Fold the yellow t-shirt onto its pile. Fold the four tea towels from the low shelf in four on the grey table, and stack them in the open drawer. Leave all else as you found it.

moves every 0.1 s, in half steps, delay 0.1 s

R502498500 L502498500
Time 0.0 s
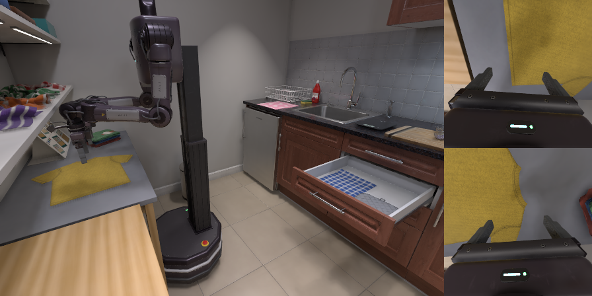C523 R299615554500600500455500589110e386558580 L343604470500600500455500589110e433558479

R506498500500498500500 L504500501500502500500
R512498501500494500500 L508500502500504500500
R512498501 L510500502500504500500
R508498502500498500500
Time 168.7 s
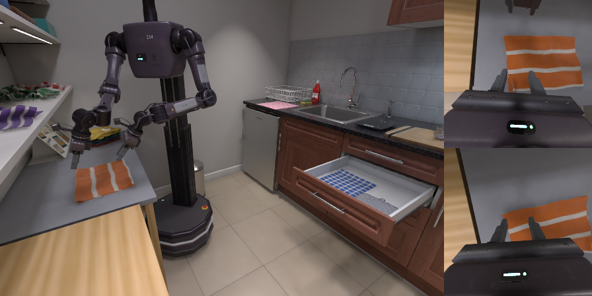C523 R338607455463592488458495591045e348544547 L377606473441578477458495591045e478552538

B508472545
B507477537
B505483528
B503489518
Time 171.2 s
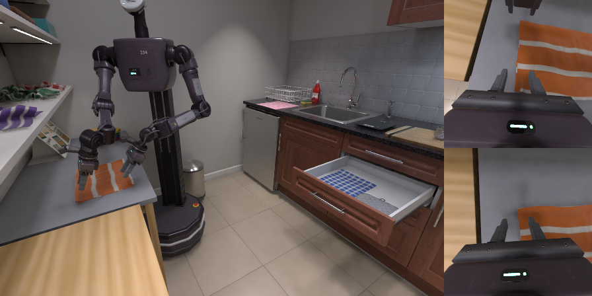C523 R346628445465592482444495583045e341561536 L381627469445578469445495583045e469569550

R500524502e497536495 L499524504e499538496
Re499520496 Le499522496
L500500502
hold
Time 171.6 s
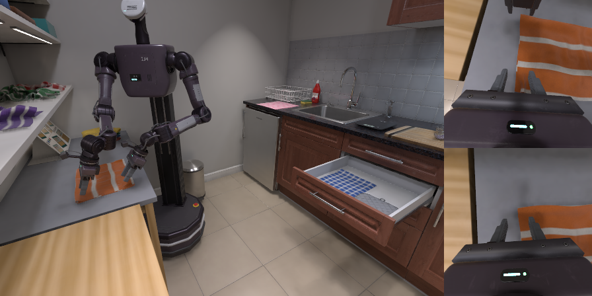C523 R346632445465592482444495583045e340569536 L381631469445578469445495583045e469577550

hold
hold
R491516510500502500497 L492516506500502500497
R482534516500504500500 L483532510
R479540519500504500500 L481538512500504500500
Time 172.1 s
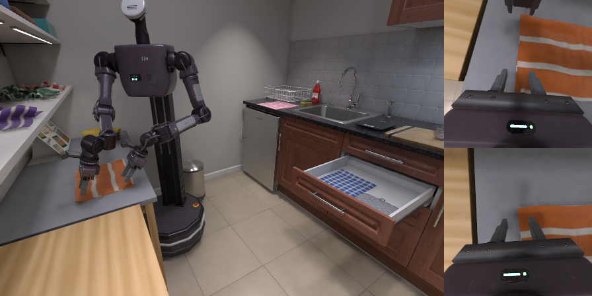C523 R345633445465592483445495583045e340569536 L380633469445578469445495584045e469577550

R481536518 L481536512
R489526512498502500500 L487526509
R496516507 L497516505
R501510502 L501512502
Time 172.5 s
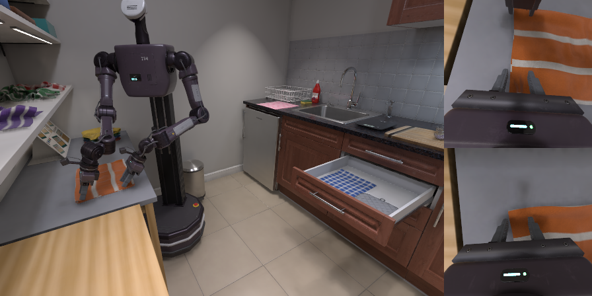C523 R341641448464592483447495585042e341571539 L376640471445578470447495585042e466577550

R500510502 L501510502
R500508502 L500510502
R500508502500500500497 L500508502498500500497
L500504502
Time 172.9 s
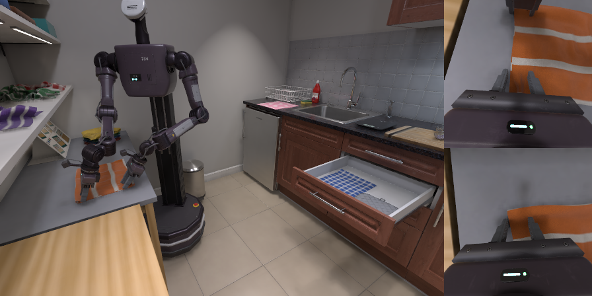C523 R341644448464592483447495585042e342571539 L377643471445578470447495585042e466578550

hold
hold
hold
hold
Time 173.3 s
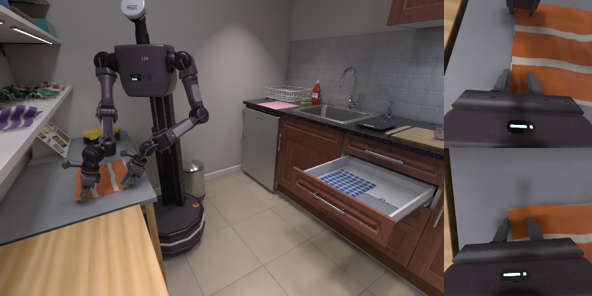C523 R341645448464592483447495585039e342571539 L377644471445578470447495585039e466578550

hold
R499500504 L500500502
R499502504 L500502502
hold
R498500501500500500495 L500502502500500500495
R497500503 L499502504
R497500505500500500490 L499502504502500500489
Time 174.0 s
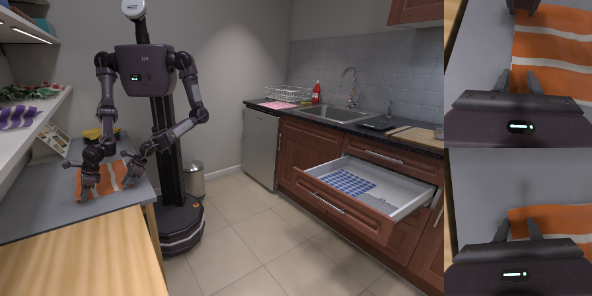C523 R341645448464592483447495585039e342571539 L377644471445577469447495585039e466578550

L497502505
R497500505500500500490 L496502507500502500484
R497500505500500500493 L496502507
R496500507500500500490 L498502508500500500494
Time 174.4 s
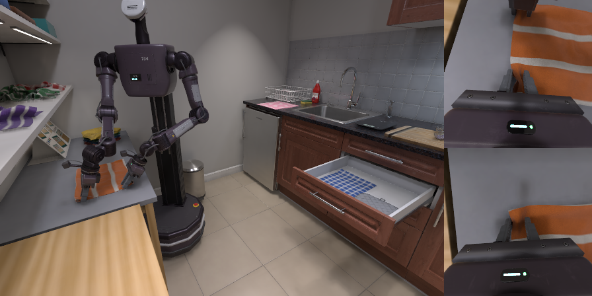C523 R341645449465592483447495585029e342571540 L376644472444577470447495585023e466578550

R496500507500500500490 L496502509
R496500507500500500490 L496502509500500498493
R496500507 L496502509
R496502507500500500490 L496504507502500500496
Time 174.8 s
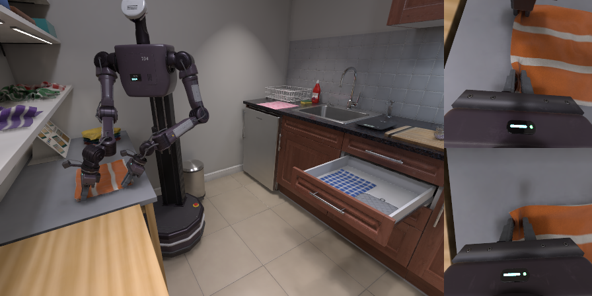C523 R341645450464592483447495585020e341572541 L376644472445577469447496585011e466578551

R496502507500500500490 L496504507
R496502507502500500490 L498502508
R496502507 L498504510
R497502505500500500495 L496504507500502498495
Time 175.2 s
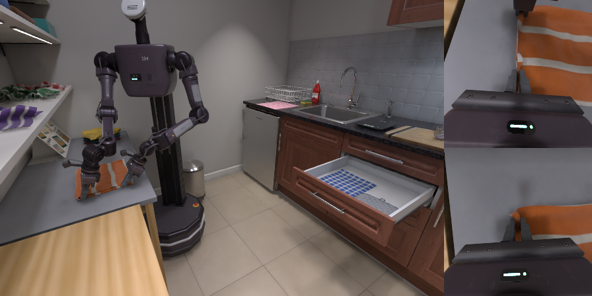C523 R340645451464592483447495585010e341572541 L375644473444577470447495585006e466578551

R497502505500502500495
hold
hold
hold
R497498505 L498498508
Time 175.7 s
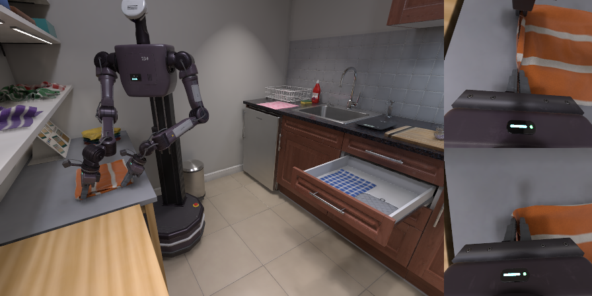C523 R340645451464592483447495585008e340572541 L375644473444577470447495585003e466578551

R496492509 L495492511
R493484511498500500500 L493486511498500500500
R493476513496500499500 L493478513
R492472516 L494474515
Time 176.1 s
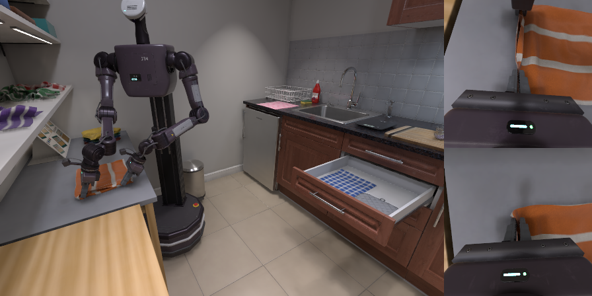C523 R339643452464592483447495585008e339573543 L374642475444577470448495585003e466578552

R491470518499500498500 L491470518499500498500
R486466521499500498500 L489466520497500497500
R483464525496500499500 L485464525496500499500
R482462529496500499500 L482462531496500499500
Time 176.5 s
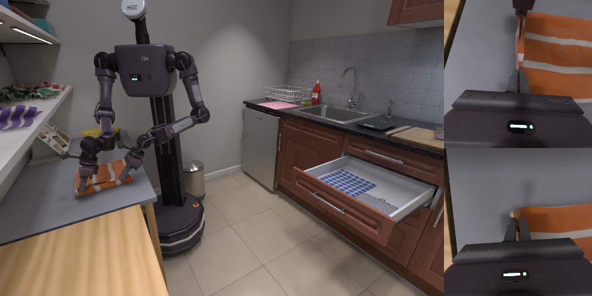C523 R337637456466592482447497585008e333575547 L373636478445578469447497585003e467578554

R483464535497500497500 L481462532497500497500
R481464534 L481464534497500497500
R480468536498502500500 L481468534496500499500
R479470536497502497500 L480470536494500499500
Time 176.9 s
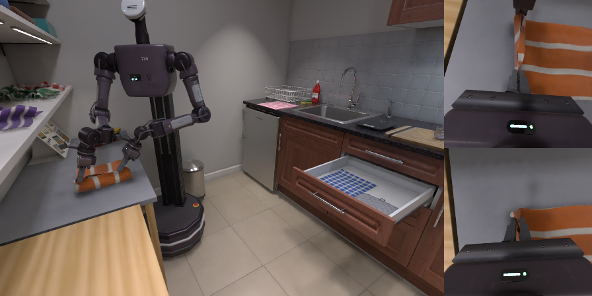C523 R333629463467592479447501585008e323576553 L368628485447578467447500585003e468578558

R478472538495500497500 L480472538495500497500
R479472542494500499500 L477472542495500497500
R477472544497502497500 L477472544495502497500
R475476543497502497500 L475476543495500497500
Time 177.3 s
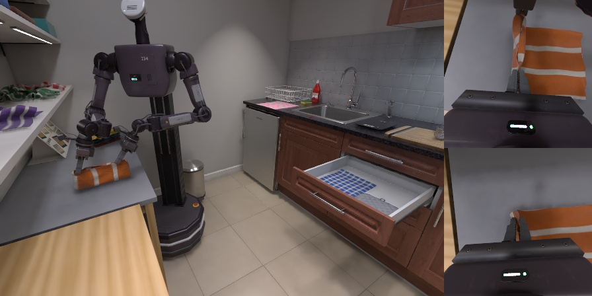C523 R328622471469592475448505585008e312575559 L363622493448578464448504585003e469578559

R477480544496500499500 L475480543495500497500
R477486544494500499500 L477486544
R477492542 L480492540496500499500
R487496526498500500500 L487496526496500499500
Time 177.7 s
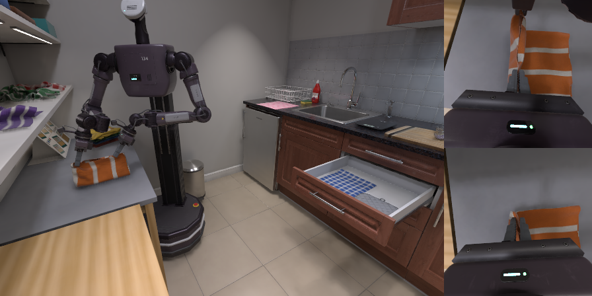C523 R322618480471592472448509585008e304573569 L358617503450578462448508585003e470578557

R496498507
hold
hold
L501498502
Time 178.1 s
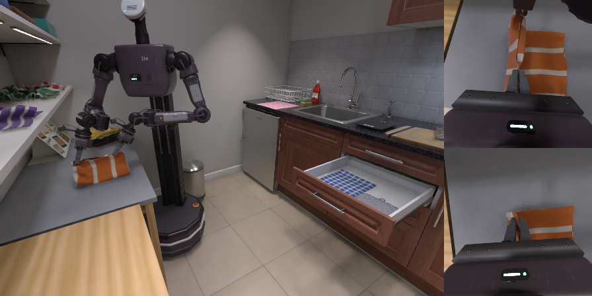C523 R320618483471591471448510585008e304574573 L356617506450577461448510585003e469577555

hold
R503498503 L503498505
hold
L503498503
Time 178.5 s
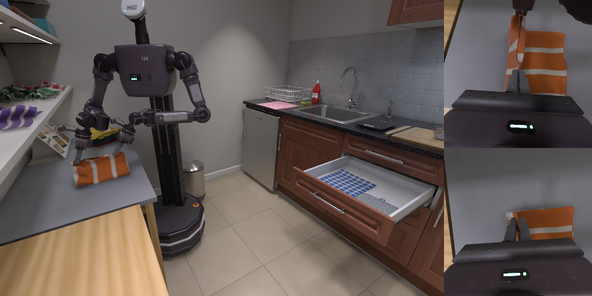C523 R320618484471591472448510585008e304573573 L356617506450577461448510585003e470577555

hold
hold
R503498503
hold
Re508504510
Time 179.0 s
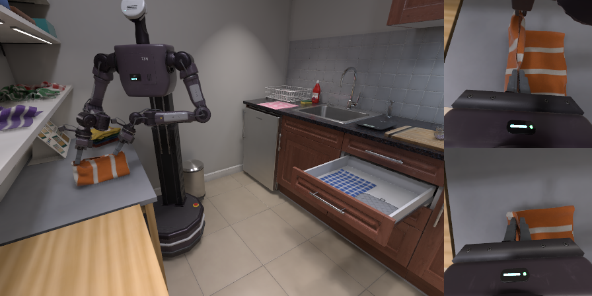C523 R321618484471591472448510585008e303573573 L356617506450577461448510585003e470577555

Re509504515
R499500506e508506525 L499500506498500500500
R490504522497500497500 L488504522496500499500
R482508539495500497500 L480510538495500497500
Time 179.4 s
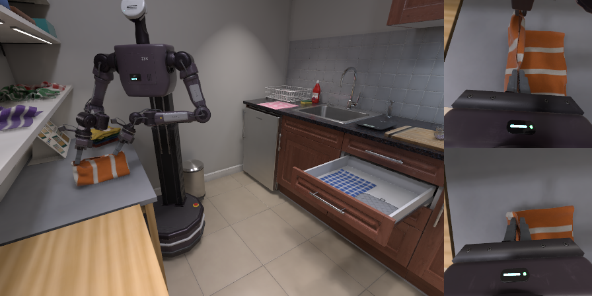C523 R320618484471591471448510585008e304574575 L356617507450577460448511585003e470577554

R479514544495502497500 L476516546495500497500
R477520544495502497500 L476520546495502497500
R477524542494500499500 L479522544
R477526542494500499500 L480524540496500499500
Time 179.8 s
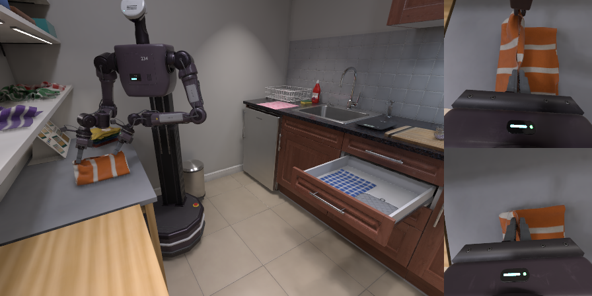C523 R315622494474591468449515585008e316577592 L350621516452577458449515585003e465577549

R479526542 L480526540495500497500
R480526540496500499500 L480526538495500497500
R478528538494500499500 L480528538495500497500
R478528538494502499500 L480528538
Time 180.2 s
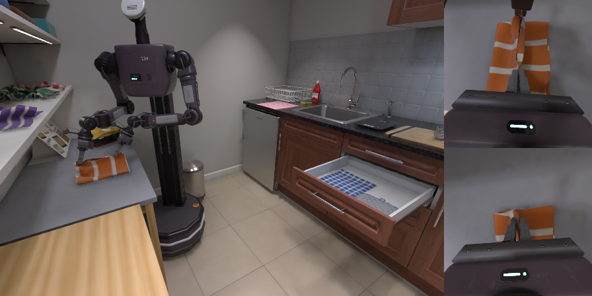C523 R309628502476591465449519584008e338575606 L345627525454576455450519584003e458578547

R483528535e544482523 L483528535496502499500
R486528531496500499500e517484523 L484528531496502499500
R487526526496500499500e502488523 L487526528497500497500
R488524522497500497500e496492517 L488522524
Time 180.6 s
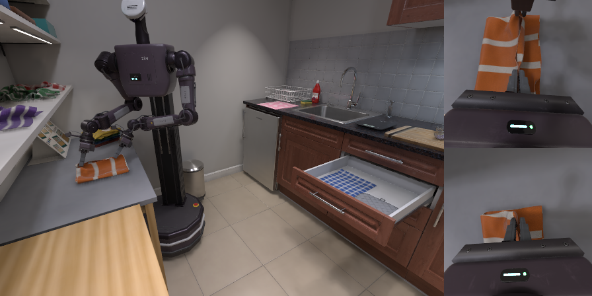C523 R305635510476590463450522584008e350571612 L341634532454576453450522584003e451579549

R491520520 L491520518498500500500
R494514515498500500500 L494516515498500500500
R498510510e499496506 L497512512
R498508508498500500500e490496508 L498508510498500500500
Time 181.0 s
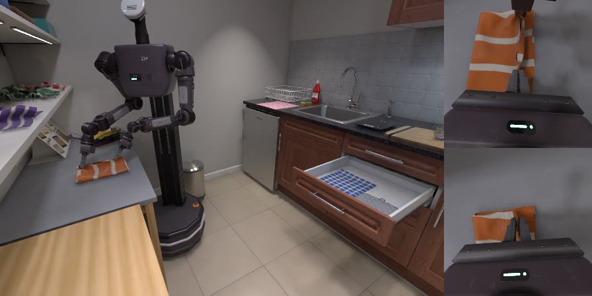C523 R303639513478589461451524584008e350569615 L338638536455575452450524584003e447580552

R499504506
R501500504
hold
hold
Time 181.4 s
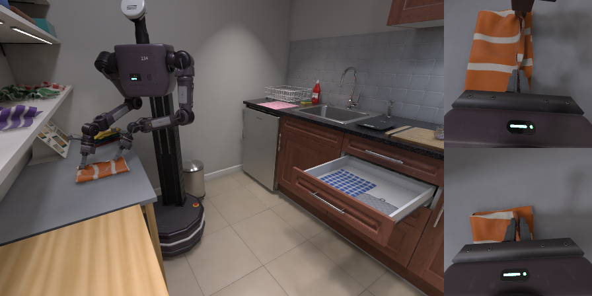C523 R302640514478589461451525583008e349569616 L338639536455575452451524583003e445580552

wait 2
R502498500 L502500500
R502498499
L504500501
hold
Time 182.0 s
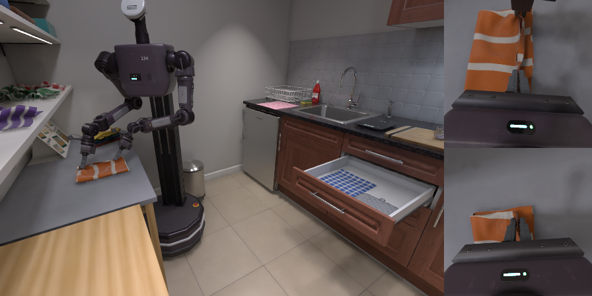C523 R303640514478589461451525583008e349569616 L338639536455575452451524583003e445580552

hold
R501498502500500500505 L501498502500500500510
R499498506 L499500506500500500507
R498498510500500500512 L498500510500500500517
R497500512 L497500512
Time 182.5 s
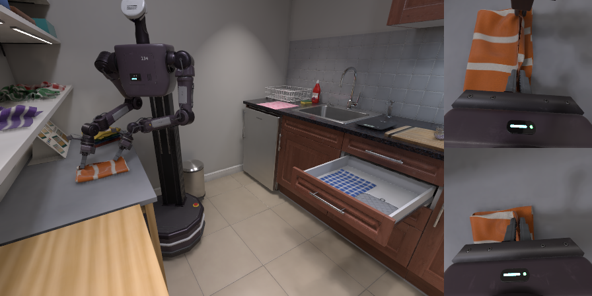C523 R302640514478589461451524584008e349569616 L338640537455575452451524584013e445580553

R495500511500500502522 L495498511500500500517
R495500511 L495498511
R497498512500500500510 L498500510500500500530
R497498512 L498500510
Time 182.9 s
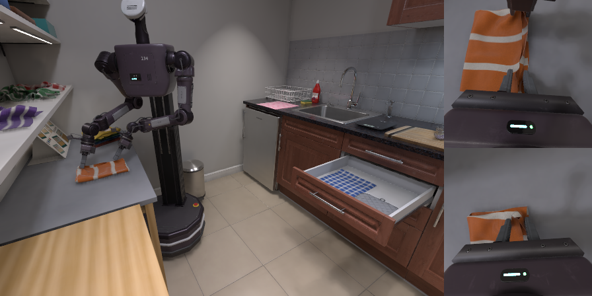C523 R301640516477589461451524584036e350568617 L336640539455575452451524584030e443580554

R495500513 L495500513
R491500520 L491498520
R489498526 L489496526
R486490530 L488494530
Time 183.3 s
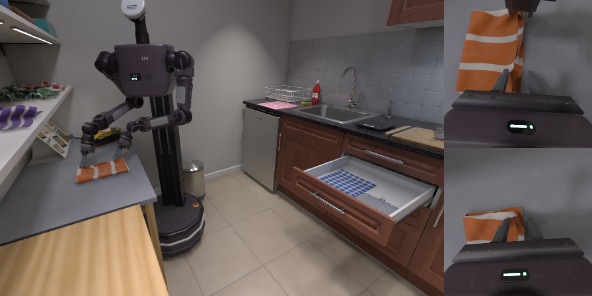C523 R299641520478589461451524584040e351567618 L334640542455575452451524584040e441580555

R486484530e493488521 L486484530
R490472522e479486528 L490472522
R495460513e487488519 L495462513e486496488
R501456502 L501458502
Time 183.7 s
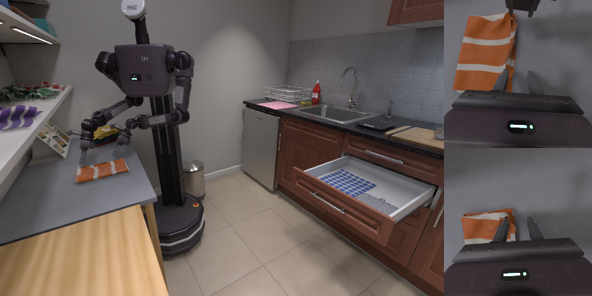C523 R296636525478589461451524584040e349564623 L331635548455576452451524584040e437580557

R505460495 L505458495
R506466491 L506466491
R506474491 L506474491
R505486495 L505486495
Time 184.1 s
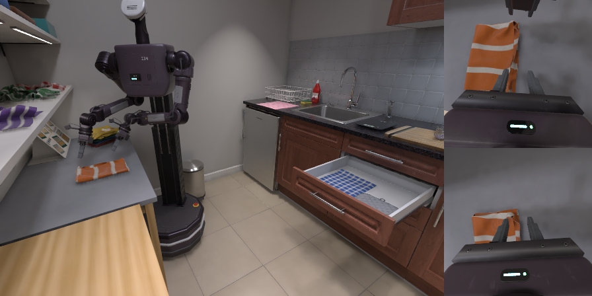C523 R296628524478589461451524584040e350563624 L332627546455576452451524584040e436579553

hold
R502498500
hold
R504498499 L502498499
R509500490502500499500 L509498490502500499500
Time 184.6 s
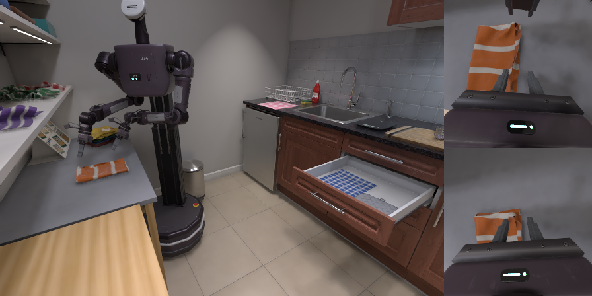C523 R297627523478589461451524584040e350563623 L333626546455576452451524584040e436579552

R515500481507500498503 L516500477507500498503
R527502466514498495500 L526506463514500495500
R537506452518498492505 L535506451518498494504
R538508446520498493500 L539508444518498494500
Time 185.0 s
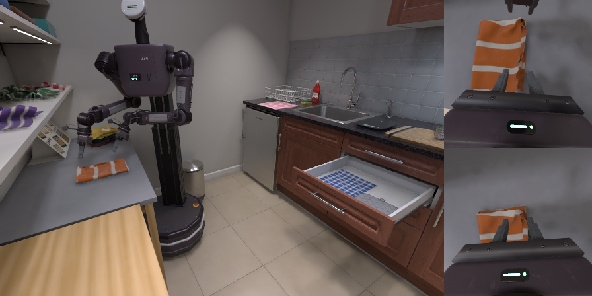C523 R301627517481593467451520585040e346567620 L337627539458580458451519585040e442579552

R538510448520498493503 L539510444518498494506
R537510450521498491500 L539510444518498492500
R537510450518498492500 L538510446518498494500
R538512448517500498500 L536514447516500500500
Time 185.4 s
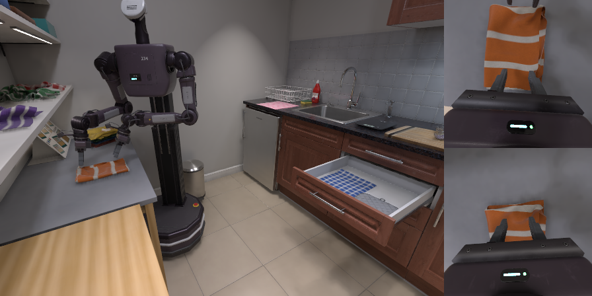C523 R309630505487598483450509586046e336575606 L345629526463588469450509586046e452581558

R536518449516502504500 L534516447515502506500
R531522452515502508500 L534522447515502508500
R528524455513502507500 L532526448513502507500
R521520464509500506500 L524522461511502507500
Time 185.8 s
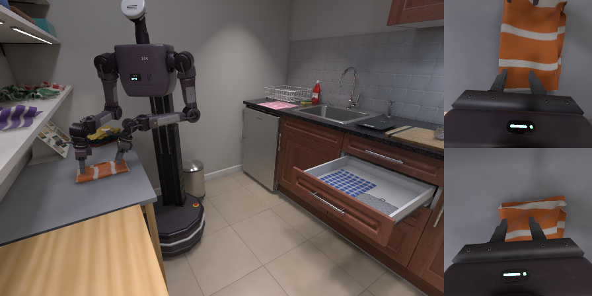C523 R317635494483598495451496587046e324579589 L353634514459589481451497587046e452581573

R516512477505500503500 L519514476507500506500
R509504490 L511506490
R504498499500500500500
hold
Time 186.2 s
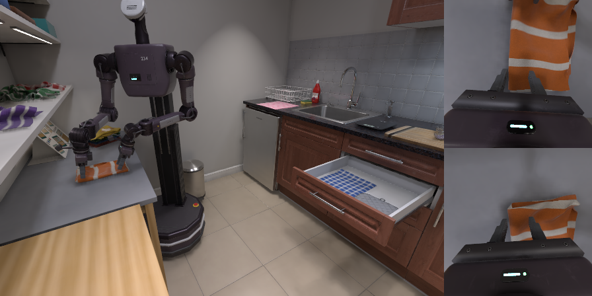C523 R319637489481598499452492587046e322579580 L356637510456589485452491587046e447580579

hold
hold
hold
R504508501 L502508500
R504518501 L502518500
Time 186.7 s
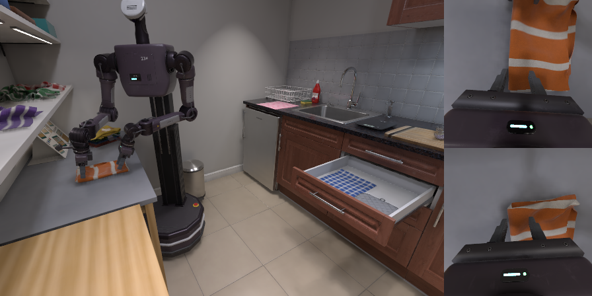C523 R319638489481598499452492587046e322579580 L356637510456589484452492587046e447580579

R502522499500498500500 L502522500
R502522499 L502524500500498500500
R502522499 L502522500
R502518499 L502518500
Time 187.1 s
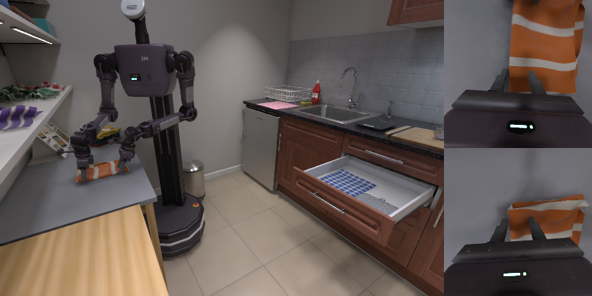C523 R320643489481598499451491587046e322580579 L356642509457589484451492587046e446580578

R502510500 L502510500
R501502502500500500493 L501504502500500500493
L501500504
R499500504500500502487 L499500506500500500487
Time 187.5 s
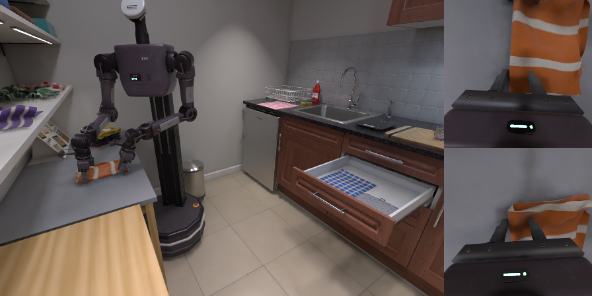C523 R320645489481598499451492587046e322580579 L356644509457589484451492587046e446580577

R499500506 L499500506
R498498508500500500493 L499500506500500500480
R498498508 L499498506
R499500506500500500493 L500500506500500500493
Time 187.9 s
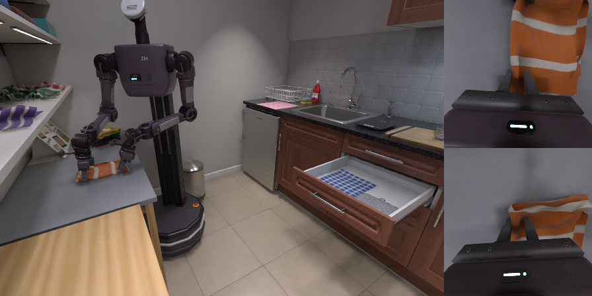C523 R319645490481598499451491587027e321579580 L355644510457589484451492587027e446580577

R499500506 L499500506
R498500508500500500493 L498500508500500500493
R498500508 L498500508
R498502508502500500494 L498502508500500500494
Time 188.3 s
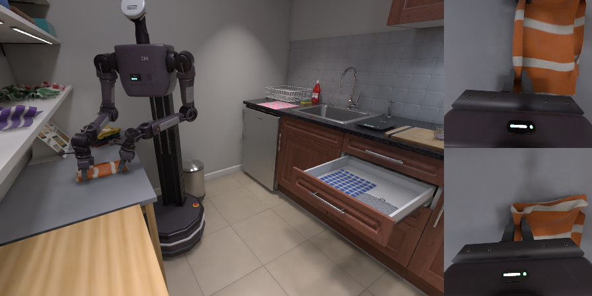C523 R319645490481598498451492587014e322579581 L355644511457589484451492587014e447580577

R496502507 L498502508
R496504509500500500494 L498502508502500500494
R498504510500500500494 L498502508502502500494
R496504509502500500495 L498504510500502500495
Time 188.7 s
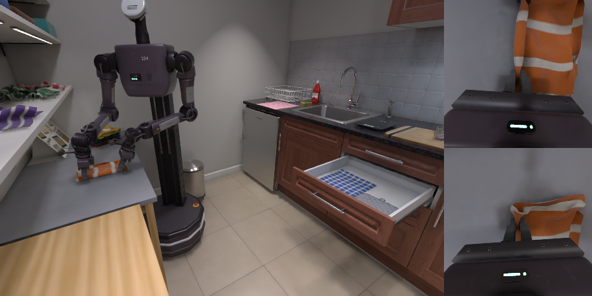C523 R319644491481598498451492587007e322579582 L354644512456589484451491586010e447580578

L498504508500500500495
R497506503500500502500 L501502504502500499495
hold
R497504503500500500490 L499504504500500500500
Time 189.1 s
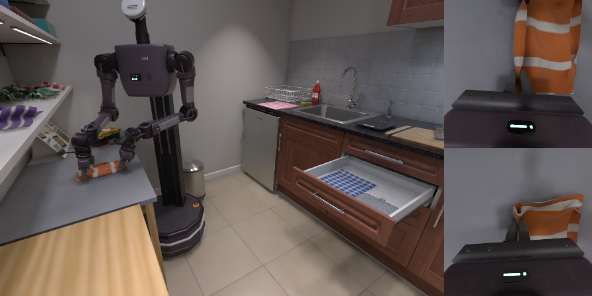C523 R319644492481598498451492587004e322579582 L354644512457589484451491587009e447580578

hold
hold
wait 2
R497498503 L501496504
R497492503498500500500 L501486504499502498500
